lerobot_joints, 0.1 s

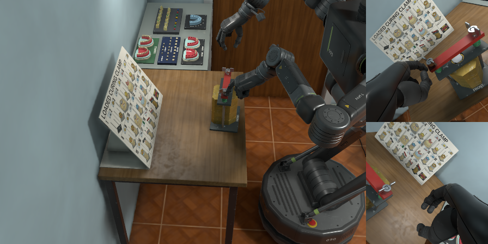R joints 123 59 -108 129 71 -73 73, 431 -211 253, 0 1 -100, 100 0 0, 28, tips 15 25 124, 24 68 125, 6 69 125, -10 40 66, -22 39 60. L joints 93 38 -84 122 59 -80 68, 440 63 209, 0 0 -100, -95 31 0, 0, tips 33 -78 94, 29 -109 121, 6 -41 64, -10 -38 58, -22 -38 54. Torso joints 284. Base. Camera 804 1169 1219, -9 -71 -70, -99 15 -3
{"right_j1.pos": 122.7, "right_j2.pos": 59.4, "right_j3.pos": -108.4, "right_j4.pos": 128.6, "right_j5.pos": 71.2, "right_j6.pos": -73.1, "right_j7.pos": 72.5, "right_grip.pos": 30, "right_thumb_x.pos": 15.3, "right_thumb_y.pos": 24.9, "right_thumb_z.pos": 123.9, "right_index_x.pos": 23.9, "right_index_y.pos": 68.3, "right_index_z.pos": 125.2, "right_middle_x.pos": 5.8, "right_middle_y.pos": 68.5, "right_middle_z.pos": 125.2, "right_ring_x.pos": -10.0, "right_ring_y.pos": 40.0, "right_ring_z.pos": 66.1, "right_little_x.pos": -21.7, "right_little_y.pos": 39.2, "right_little_z.pos": 59.6, "left_j1.pos": 93.2, "left_j2.pos": 37.7, "left_j3.pos": -84.2, "left_j4.pos": 122.0, "left_j5.pos": 59.4, "left_j6.pos": -80.2, "left_j7.pos": 67.9, "left_grip.pos": 0, "left_thumb_x.pos": 32.5, "left_thumb_y.pos": -78.0, "left_thumb_z.pos": 94.3, "left_index_x.pos": 29.0, "left_index_y.pos": -109.4, "left_index_z.pos": 120.9, "left_middle_x.pos": 5.5, "left_middle_y.pos": -40.6, "left_middle_z.pos": 63.9, "left_ring_x.pos": -10.1, "left_ring_y.pos": -37.6, "left_ring_z.pos": 58.5, "left_little_x.pos": -22.2, "left_little_y.pos": -37.6, "left_little_z.pos": 54.5, "t1.pos": 283.6, "forward.pos": 0.0, "left.pos": 0.0, "turn_left.pos": 0.0}

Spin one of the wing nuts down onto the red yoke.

{"right_j1.pos": 122.6, "right_j2.pos": 59.4, "right_j3.pos": -108.4, "right_j4.pos": 128.6, "right_j5.pos": 71.2, "right_j6.pos": -73.0, "right_j7.pos": 72.5, "right_grip.pos": 30, "right_thumb_x.pos": 15.5, "right_thumb_y.pos": 24.9, "right_thumb_z.pos": 123.9, "right_index_x.pos": 23.9, "right_index_y.pos": 67.5, "right_index_z.pos": 125.3, "right_middle_x.pos": 5.8, "right_middle_y.pos": 68.6, "right_middle_z.pos": 125.2, "right_ring_x.pos": -10.0, "right_ring_y.pos": 40.0, "right_ring_z.pos": 66.0, "right_little_x.pos": -21.2, "right_little_y.pos": 39.3, "right_little_z.pos": 59.2, "left_j1.pos": 93.1, "left_j2.pos": 37.0, "left_j3.pos": -84.2, "left_j4.pos": 120.0, "left_j5.pos": 59.5, "left_j6.pos": -79.6, "left_j7.pos": 66.8, "left_grip.pos": 0, "left_thumb_x.pos": 32.5, "left_thumb_y.pos": -78.1, "left_thumb_z.pos": 94.1, "left_index_x.pos": 28.9, "left_index_y.pos": -110.2, "left_index_z.pos": 120.9, "left_middle_x.pos": 5.5, "left_middle_y.pos": -40.0, "left_middle_z.pos": 64.2, "left_ring_x.pos": -10.2, "left_ring_y.pos": -37.8, "left_ring_z.pos": 58.9, "left_little_x.pos": -22.0, "left_little_y.pos": -37.9, "left_little_z.pos": 54.7, "t1.pos": 283.6, "forward.pos": 0.1, "left.pos": -0.1, "turn_left.pos": 0.0}
